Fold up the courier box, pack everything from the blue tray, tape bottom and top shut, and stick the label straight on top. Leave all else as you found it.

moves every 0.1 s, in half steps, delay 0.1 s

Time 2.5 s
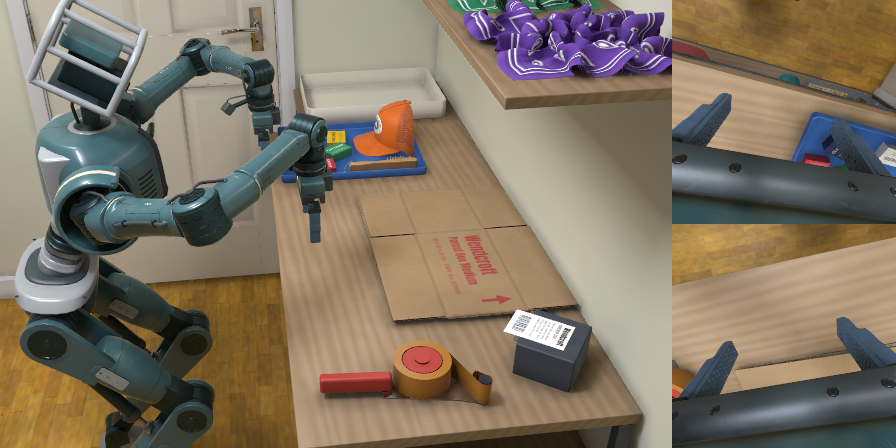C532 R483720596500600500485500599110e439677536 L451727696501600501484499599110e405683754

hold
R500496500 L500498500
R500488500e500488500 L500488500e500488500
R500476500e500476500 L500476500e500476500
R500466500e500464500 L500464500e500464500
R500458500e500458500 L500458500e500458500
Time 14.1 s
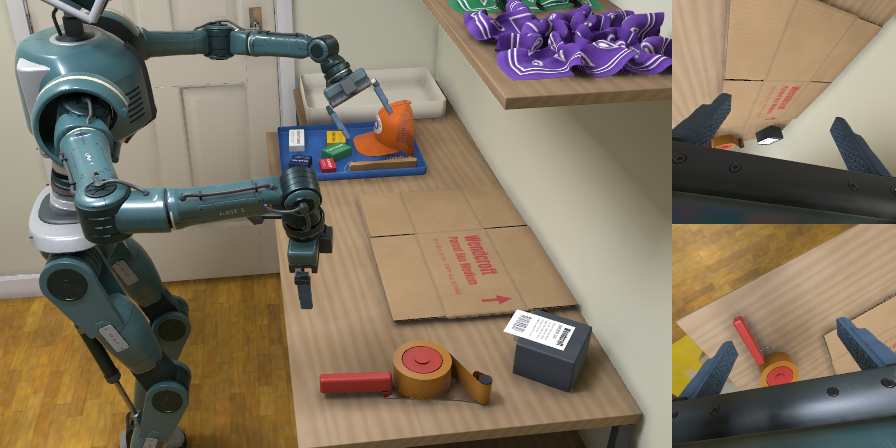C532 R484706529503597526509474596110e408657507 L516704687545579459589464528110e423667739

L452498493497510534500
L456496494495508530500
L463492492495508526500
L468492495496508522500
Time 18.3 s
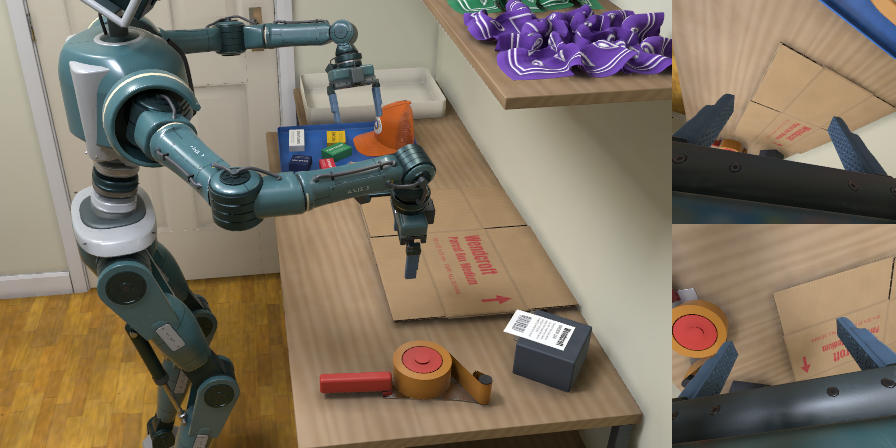C532 R530712556497597526490474596110e459659520 L512710706517589458592501539100e429667742

R549574555 L501600471517488507500
R549574555 L501600471518488509500e522526462
R549578553498500500500 L503602471518490509500e525524455
R546580549 L503598471517490507500
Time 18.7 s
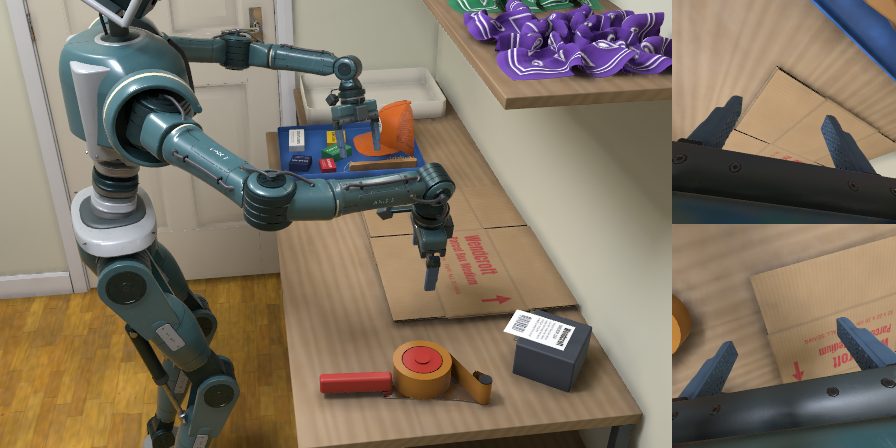C532 R540728568497597524490476597110e470667531 L513731700514595471588501547088e433674735

R532586533498500498500 L502588477515490506500
R515588516 L501574484511492504500
R505572503 L501556492
R502552500 L499544496
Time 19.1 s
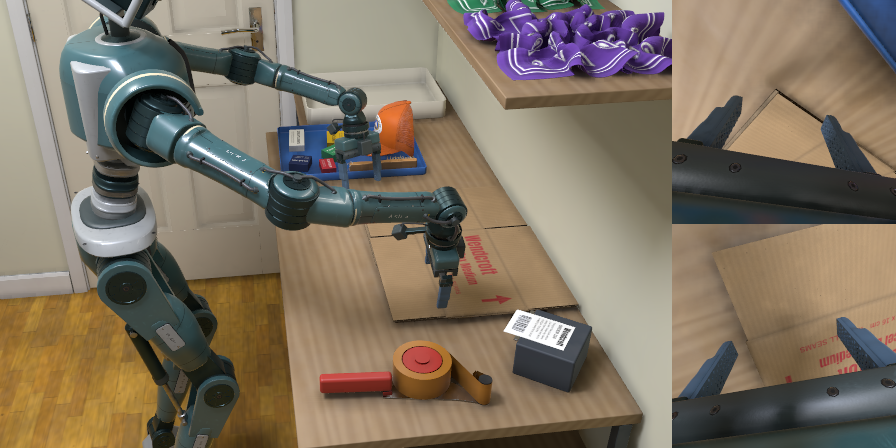C532 R547748576497597523490477597110e478676546 L514752695511598482585500553088e438681724

R500540500 L498538500500500500500
R500534500 L500534498
R500522500 L500522500
R502510500
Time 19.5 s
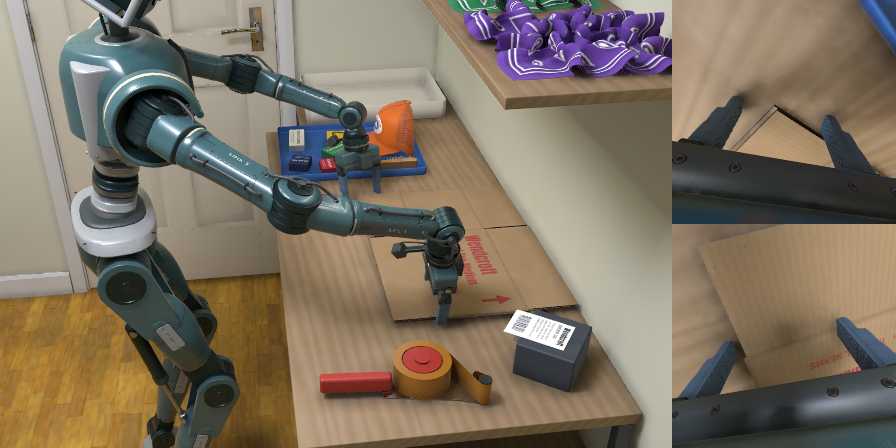C532 R546756576497597523490477597110e478679548 L514757695512598483585499553087e438684722

hold
hold
R504506501 L500514500
R504508501 L500508500
L500506498
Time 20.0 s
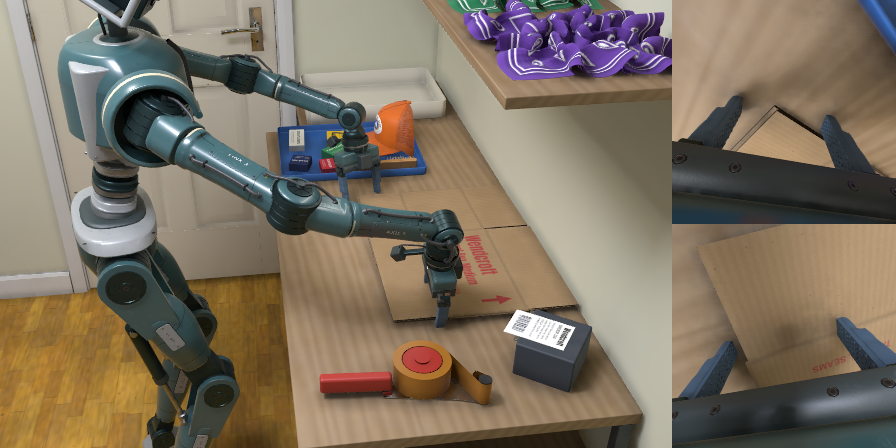C532 R546757575497597522490478597110e478680549 L514757695513598484585498553087e438684722

hold
hold
R502498512498498498500e501490496
R500488522496498499500
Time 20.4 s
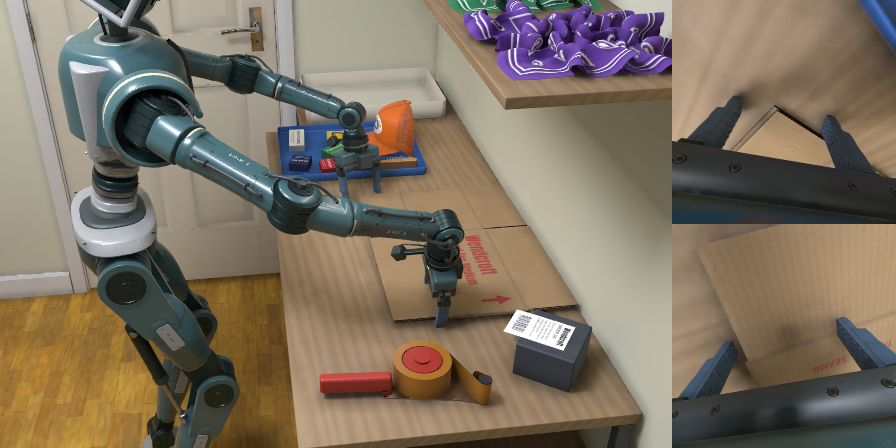C532 R546757575497598522491478597110e478680549 L514757695512598483585498553088e438684722

R499486535
R498492539504500499500
R497494545506500501500
R494490552508498501500
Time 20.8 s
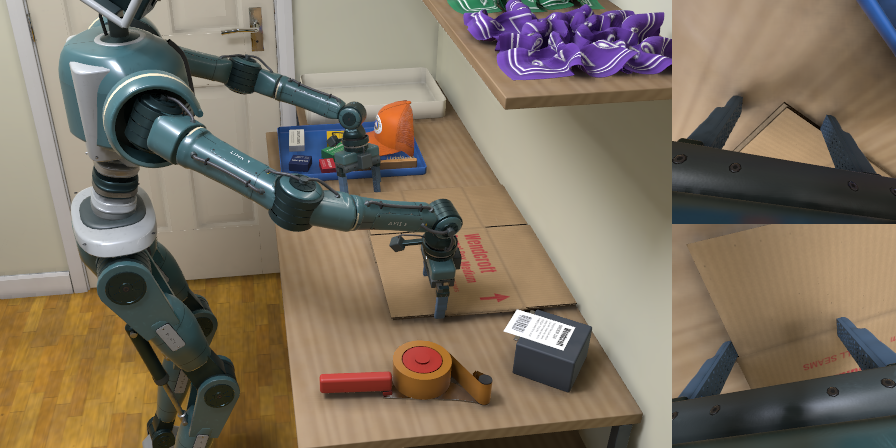C532 R546755580498598519490481598110e479678549 L515757695512598484584498554088e438684722

R496476549510498500500
R497462541
R498450535512498502500
R497444531
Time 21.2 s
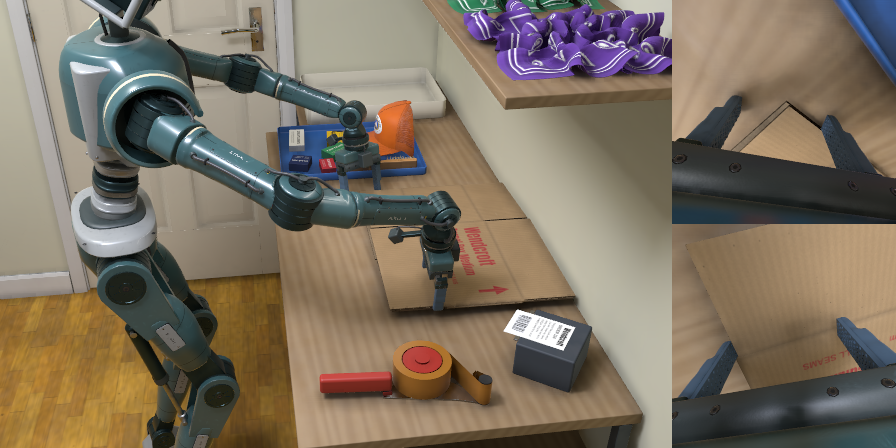C532 R546749584498598520491480598110e479676547 L515757698512598485583498556089e438683723

R497434529514498502500
R497424529514498502500
R496414535514498502500e502470488
R494416541512498502500e505466493
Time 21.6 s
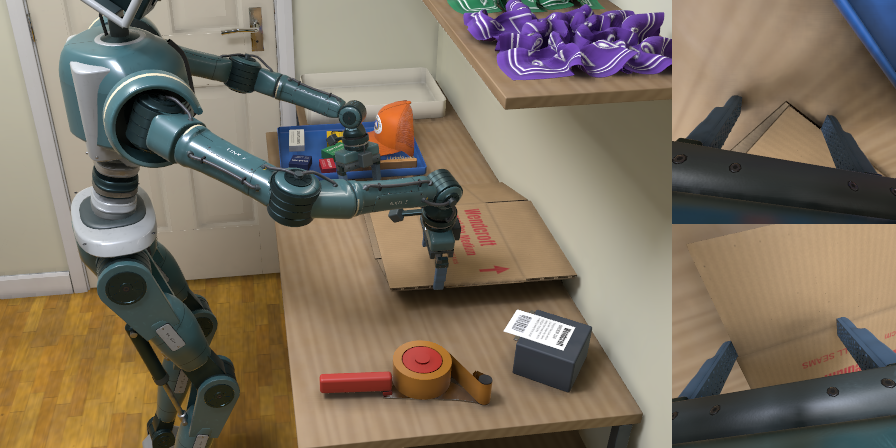C532 R546735586498597525491475596110e478670543 L515757698512598485583498556089e438683723

R495444533e504478497
Re502498502
hold
hold
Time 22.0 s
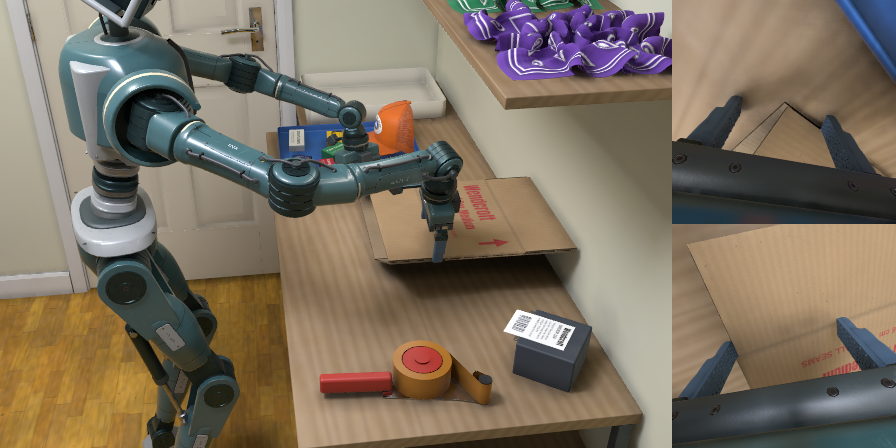C532 R545726590498596528490472596110e479668543 L515757697512598485583498555089e438683722

hold
R496466537 L499504482483506495500
R493432570 L499500480469506487500
R489416597 L499498480463506482500
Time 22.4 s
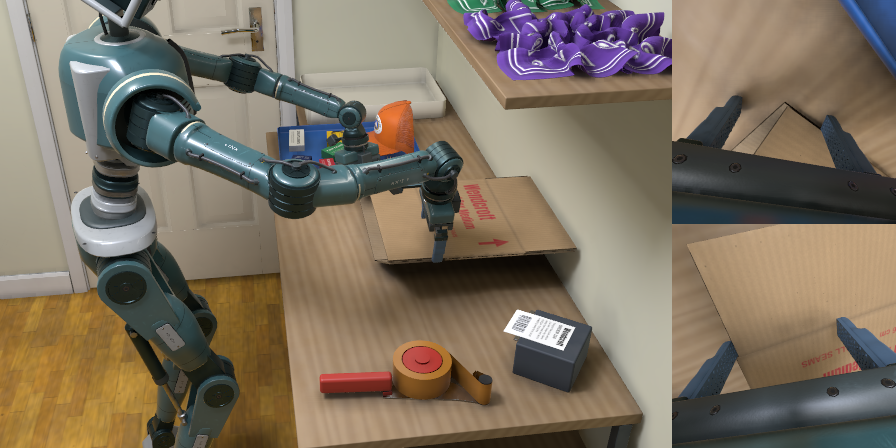C532 R545724591497596528491472596110e479667543 L515757697513598483583498555088e437684724

R488428601 L499496480465506481500
R490448599502498502500e526478548 L499496482476504488500
R491464595498498502500
R490478591496498501500
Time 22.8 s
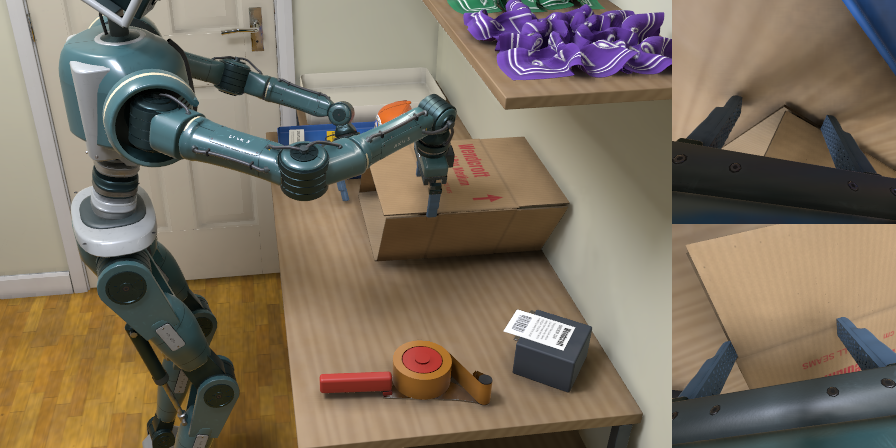C532 R543707612498597526490474596110e485661554 L514757696525590464584499555089e429689731

R491488584494500499500
R492500576492500499500 L500496486
R492508566490500500500
R494518554488500500500
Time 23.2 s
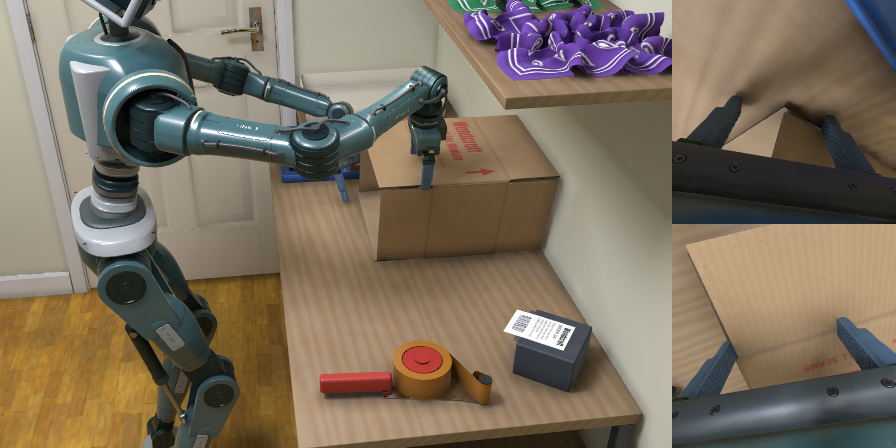C532 R542703626498598519490481598110e488659564 L514756696525590463584499555089e429689731

R496524539488500500500 L502496488
R498522523
hold
R501518504504500501500
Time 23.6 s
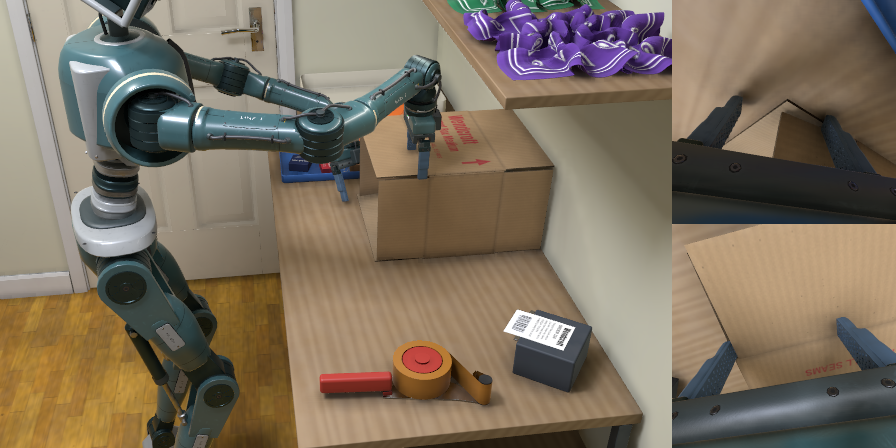C532 R541704634500600508490492599110e490657574 L514756695524589462584500554088e429689731

hold
R499518504
hold
hold
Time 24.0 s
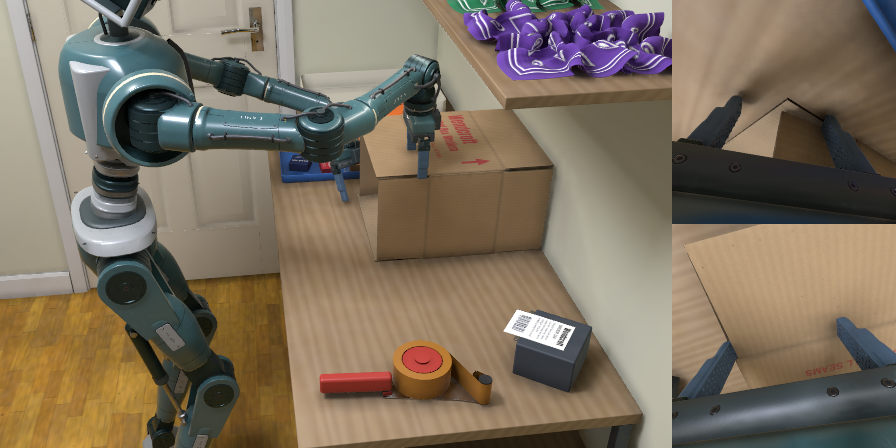C532 R541704634500600508490492599110e490657574 L514756695524589462584500554088e429689731

Le507488503
L503498495500502500500e511476506
Le515468506
Le515464506
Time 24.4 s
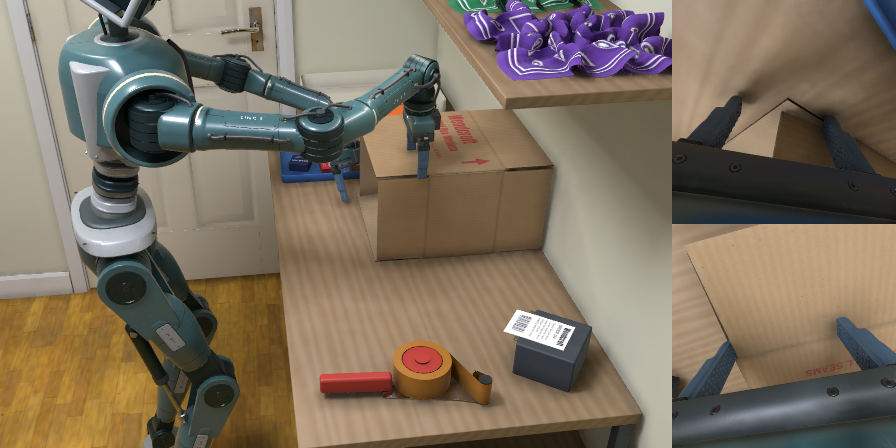C532 R541704634500600508490492599110e490657574 L514756695525589462584500554088e430687732

L501498494e517462503
Le516462501
Le518460499
Le521462495
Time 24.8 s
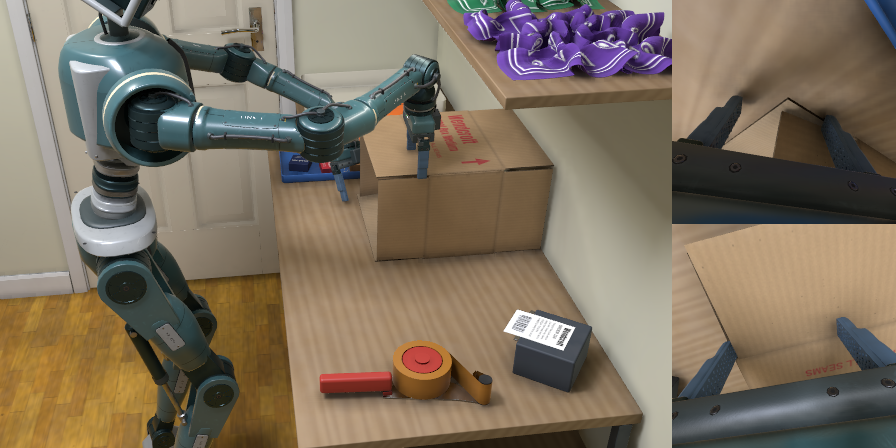C532 R541704634500600508490492599110e490657574 L514756695525589462584500554088e434678732

Le519464493
Le519468491
L501500494e516468489
Le518472487
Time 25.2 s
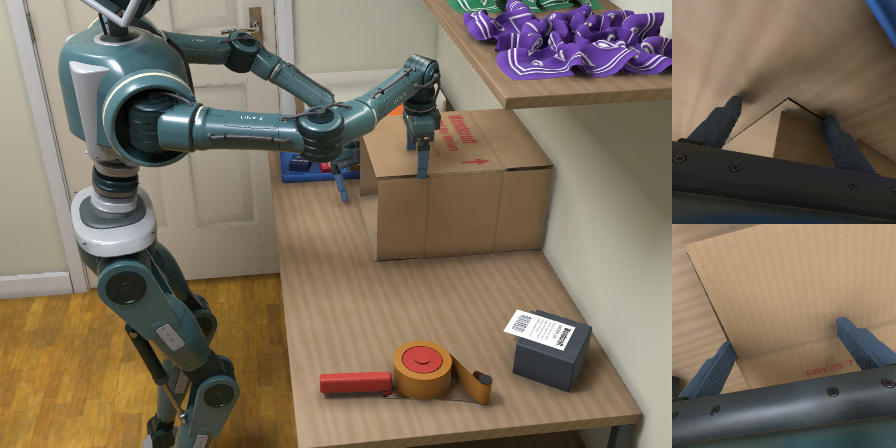C532 R541704634500600508490492599110e490657574 L514756695525589462584499554088e437672731

L502494498496498499500e510474496
L506480509486484488500e483488533
L511464516476470479500e457498562
L514458510472462476500
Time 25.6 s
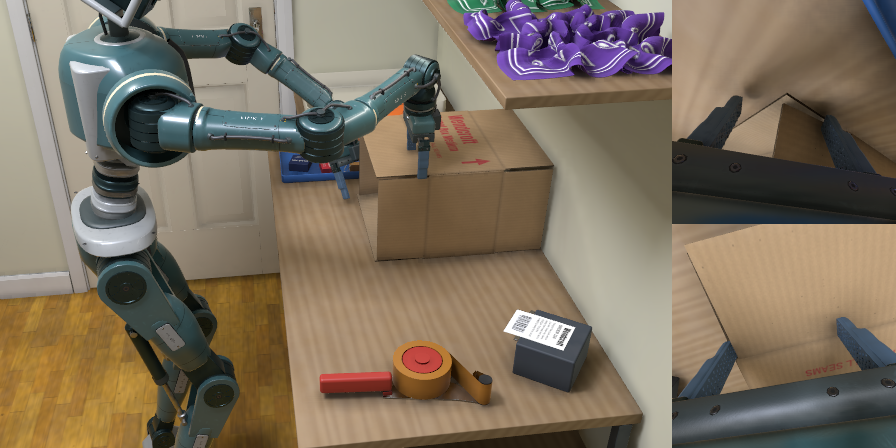C532 R541704634500600508490492599110e490657574 L515753696533585459580498560088e437667733

L516456497474460476500
L516460489478460475500
L516464487479460473500
L516466487479460471500e510462496
